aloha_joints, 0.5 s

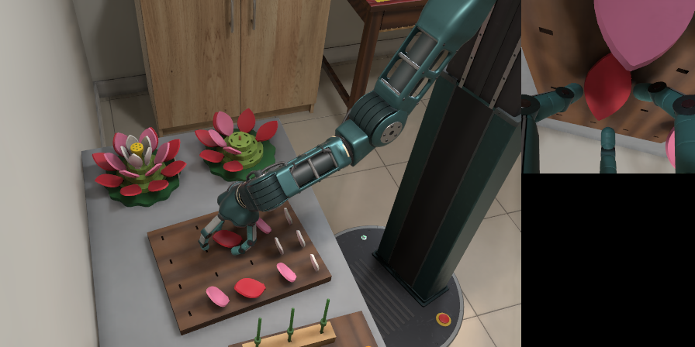R joints 4 24 56 -42 -78 -51, 561 -117 57, 39 -10 -91, 42 90 8, 65, tips 0 -41 153, 36 21 153, -36 21 153. Torso joints 779. Base. Camera 913 504 1057, -40 -55 -74, -83 56 3
[0.070, 0.418, 0.972, -0.731, -1.362, -0.888, 0.44, 0.000, -0.041, 0.153, 0.036, 0.021, 0.153, -0.036, 0.021, 0.153, 0.779, 0.000, 0.000, 0.000]

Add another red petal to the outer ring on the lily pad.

[0.070, 0.417, 0.973, -0.731, -1.362, -0.888, 0.37, 0.000, -0.035, 0.152, 0.029, 0.017, 0.151, -0.029, 0.017, 0.151, 0.779, 0.000, 0.000, -0.001]
